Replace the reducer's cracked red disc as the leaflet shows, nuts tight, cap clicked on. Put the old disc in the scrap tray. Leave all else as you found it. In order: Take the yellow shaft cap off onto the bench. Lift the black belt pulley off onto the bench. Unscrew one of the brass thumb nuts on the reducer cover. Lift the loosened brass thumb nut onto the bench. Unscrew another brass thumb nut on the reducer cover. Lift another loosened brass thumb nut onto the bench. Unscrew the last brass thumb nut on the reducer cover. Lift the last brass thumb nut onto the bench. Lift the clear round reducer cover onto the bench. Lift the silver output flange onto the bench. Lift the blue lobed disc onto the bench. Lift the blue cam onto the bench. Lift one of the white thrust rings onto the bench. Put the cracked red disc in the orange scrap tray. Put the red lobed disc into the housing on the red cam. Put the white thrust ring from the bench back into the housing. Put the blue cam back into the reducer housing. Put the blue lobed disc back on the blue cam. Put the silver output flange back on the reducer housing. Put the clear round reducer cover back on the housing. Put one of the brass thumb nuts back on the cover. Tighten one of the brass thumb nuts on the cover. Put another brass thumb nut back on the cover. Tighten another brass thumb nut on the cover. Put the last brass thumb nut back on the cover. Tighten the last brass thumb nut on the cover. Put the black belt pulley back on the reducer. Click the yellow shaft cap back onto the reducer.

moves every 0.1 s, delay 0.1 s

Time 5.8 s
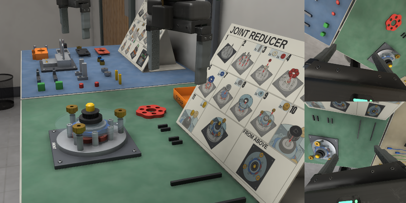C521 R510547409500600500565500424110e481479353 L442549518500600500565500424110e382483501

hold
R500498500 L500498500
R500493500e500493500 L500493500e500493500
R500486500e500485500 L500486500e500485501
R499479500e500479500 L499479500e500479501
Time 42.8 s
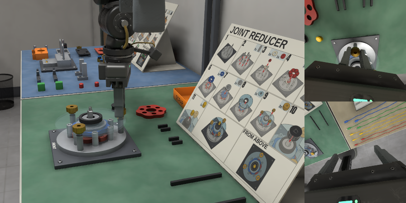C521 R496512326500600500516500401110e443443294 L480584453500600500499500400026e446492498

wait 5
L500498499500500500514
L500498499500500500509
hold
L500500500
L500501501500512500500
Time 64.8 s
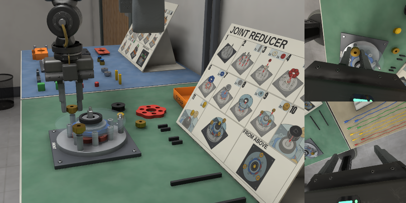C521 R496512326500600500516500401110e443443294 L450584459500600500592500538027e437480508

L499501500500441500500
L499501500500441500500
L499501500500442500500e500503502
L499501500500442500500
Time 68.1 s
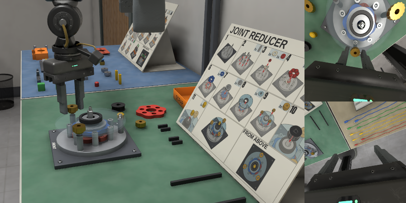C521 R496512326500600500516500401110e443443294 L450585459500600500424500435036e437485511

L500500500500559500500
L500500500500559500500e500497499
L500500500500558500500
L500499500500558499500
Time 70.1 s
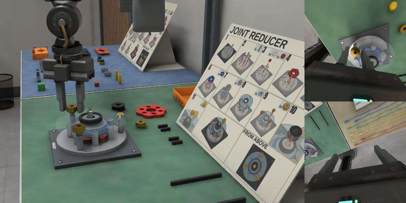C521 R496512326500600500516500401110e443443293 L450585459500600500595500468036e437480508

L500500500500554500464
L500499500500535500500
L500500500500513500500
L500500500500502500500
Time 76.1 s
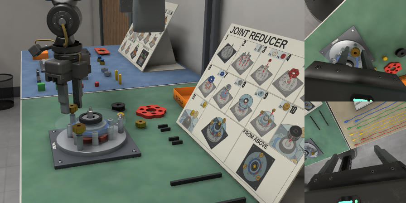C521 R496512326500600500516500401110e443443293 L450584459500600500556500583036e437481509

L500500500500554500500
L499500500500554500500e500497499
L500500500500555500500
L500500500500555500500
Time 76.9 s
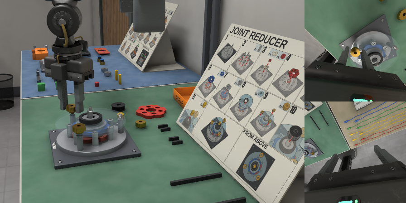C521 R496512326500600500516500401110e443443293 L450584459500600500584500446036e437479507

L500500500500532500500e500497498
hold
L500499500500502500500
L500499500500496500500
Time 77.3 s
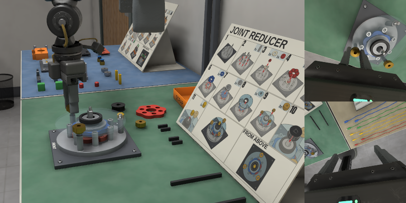C521 R496512326500600500516500401110e443443294 L450584459500600500549500413026e437478507

L500499500500477500500
L500499500500456500500
L500499500500444500500e500501501
L500499500500442500500
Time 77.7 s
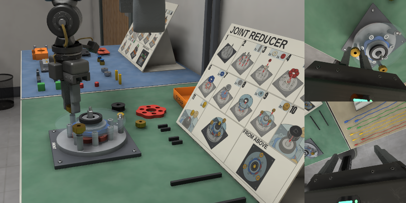C521 R496512326500600500516500401110e443443294 L450584459500600500574500433026e437479507

L500499500500441500500
L500499500500442500500e499501502
L500499500500442500500
L500499500500441500500
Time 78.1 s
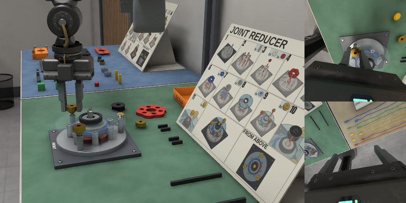C521 R496512326500600500516500401110e443443294 L450584459500600500600500499026e437480508

L499499500500441500500e500502501
L499499500500442500500
L499499500500442500500e500501500
L499499500500443500500
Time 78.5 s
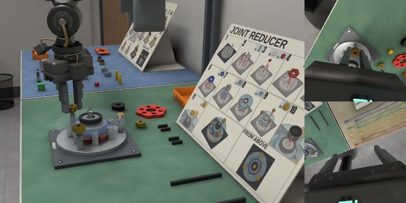C521 R496512326500600500516500401110e443443294 L450584459500600500559500581026e437481509

L499499500500442500500
L499499500500442500500e500501500
L499499500500441500500
L499499500500441500500
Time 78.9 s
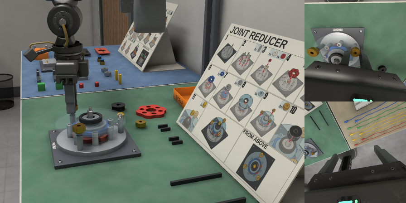C521 R496512326500600500516500401110e443443294 L450584459500600500481500598026e437482509

L499499500500442500500e500502500
L499499500500443500500
L499499500500441500500e500500500
L499499500500442500500
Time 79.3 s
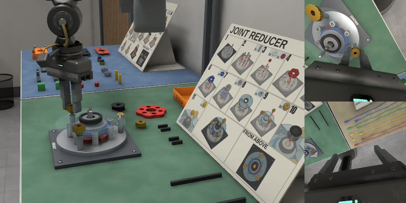C521 R496512326500600500516500401110e443443293 L450584459500600500414500551026e437483510

L500499500500441500500
L500499500500442500500e500502500
L500499500500442500500
L500499500500442500500e500501499
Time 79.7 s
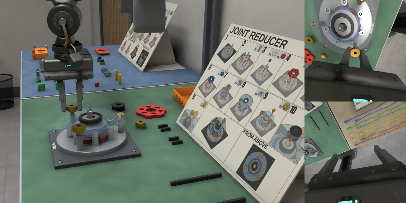C521 R496512326500600500516500401110e443443293 L450584459500600500404500471026e437484510

L500499500500441500500
L500499500500446500500
L500499500500466500500
L500499500500486500500
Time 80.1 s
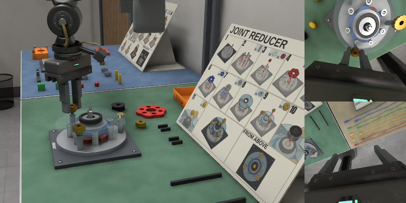C521 R496512326500600500516500401110e443443294 L450584459500600500448500414026e437485511

Le500496499
hold
hold
hold
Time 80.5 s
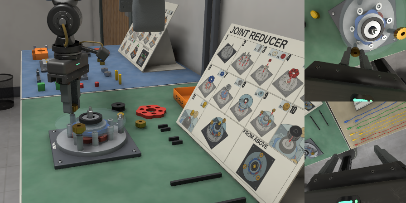C521 R496512326500600500516500401110e443443293 L450584459500600500468500405026e437484511

hold
hold
L500498500
hold
hold
L500498500500500500515
L500498500500500500509
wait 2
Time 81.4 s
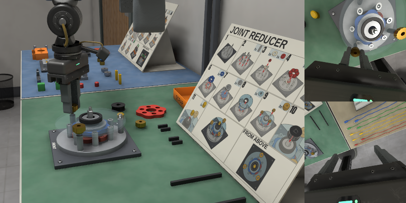C521 R496512326500600500516500401110e443443293 L450584459500600500468500405029e437484511

hold
hold
L500500500500512500500
L500500500500532500500
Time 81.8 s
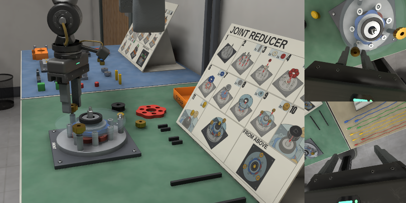C521 R496512326500600500516500401110e443443293 L450584459500600500466500406035e437484511

L499500500500548500500
L499500500500554500500e500497498
L500500500500554500500
L500500500500553500500
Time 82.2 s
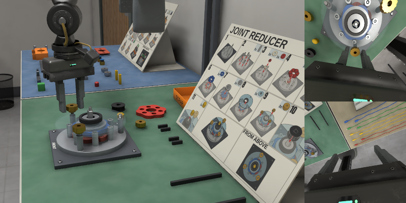C521 R496512326500600500516500401110e443443293 L450584459500600500415500447035e437484510

L500500500500554500500e500497499
L500500500500554500500
L500500500500555500500
L500500500500554500500e500497499
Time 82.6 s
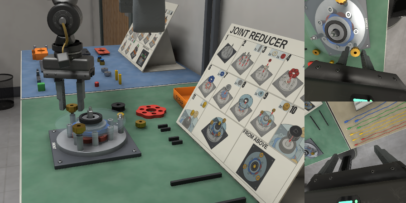C521 R496512326500600500516500401110e443443294 L450584459500600500403500522035e437483510

L500500500500553500500
L500499500500554500500
L500500500500554500500e500497499
L500500500500554500500
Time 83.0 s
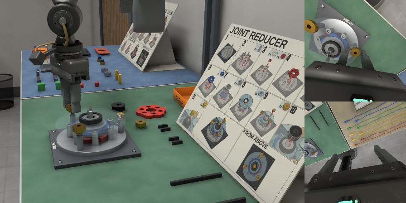C521 R496512326500600500516500401110e443443294 L450584459500600500445500584035e437482509

L500500500500555500500
L500499500499554500500e499497500
L500500500499554500500
L500500500500554499500
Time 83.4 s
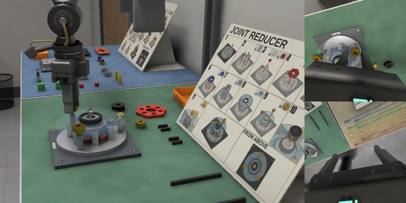C521 R496512326500600500516500401110e443443294 L450584459500600500521500598035e437481509

L499500500500554499500
L499500500500554500500e500496498
L500500500500553500500
L500499500500554500500
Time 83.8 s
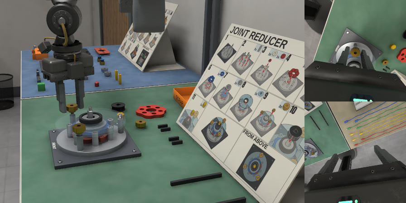C521 R496512326500600500516500401110e443443294 L450584459500600500577500563035e437480509

L500500500500554500500
L500500500500553500500e500496498
L500500500500554500500
L500499500500554500500
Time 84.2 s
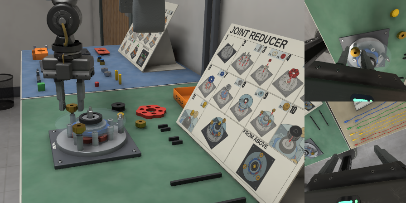C521 R496512326500600500516500401110e443443294 L450584459500600500598500482035e437479508

L500500500500554500500
L500500500500554500500e500496498
L500500500500542500465
L500500500500522500500
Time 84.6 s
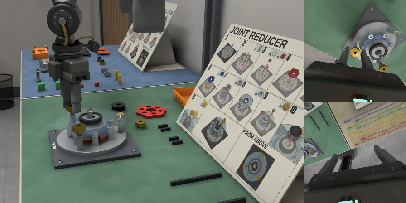C521 R496512326500600500516500401110e443443294 L450584459500600500558500419035e437479508

L499500500
hold
L500500500500487500500
L500500500500465500500
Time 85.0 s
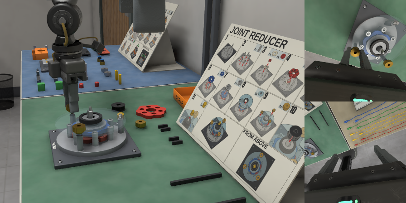C521 R496512326500600500516500401110e443443294 L450584459500600500550500413027e437478507

L500500500500448500500e500501501
L500500500500443500500
L500500500500442500500
L500500500500442500500e500502502
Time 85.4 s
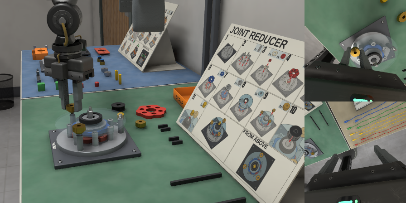C521 R496512326500600500516500401110e443443294 L450584459500600500595500468027e437479508

L500500500500441500500
L500500500500442500500
L500500500500442500500e500502501
L500500500500441500500
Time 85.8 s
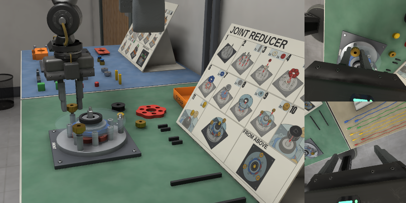C521 R496512326500600500516500401110e443443293 L450584459500600500588500548027e437480509

L500500500500441500500
L500500500500441500500e500501501
L500500500500442500500
L500500500500442500500
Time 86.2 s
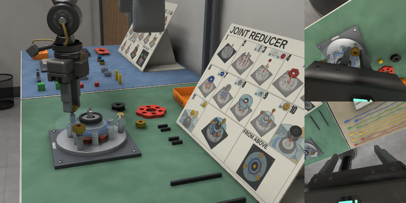C521 R496512326500600500516500401110e443443293 L450584459500600500522500598027e437481509

L500500500500442500500e500502500
L500500500500442500500
L500500500500442500500
L500500500500441500500e500502501
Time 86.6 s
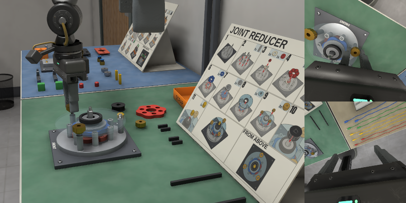C521 R496512326500600500516500401110e443443294 L450584459500600500443500582027e437482509

L500500500500442500500
L500500500500442500500
L500500500500442500500e500501501
L500500500500441500500
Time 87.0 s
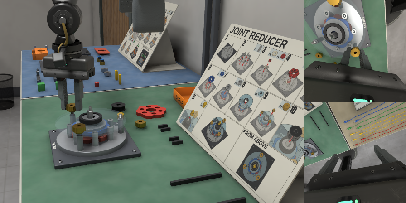C521 R496512326500600500516500401110e443443294 L450584459500600500401500512027e437483510

L500500500500442500500
L500500500500442500500e500502500
L500500500500442500500
L500500500500442500500
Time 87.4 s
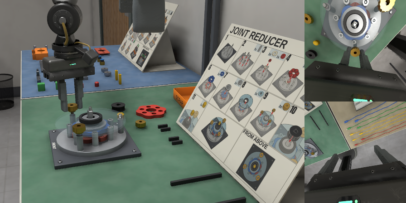C521 R496512326500600500516500401110e443443293 L450583459500600500424500435027e437484510

L500500500500454500500
L500500500500476500500
hold
hold
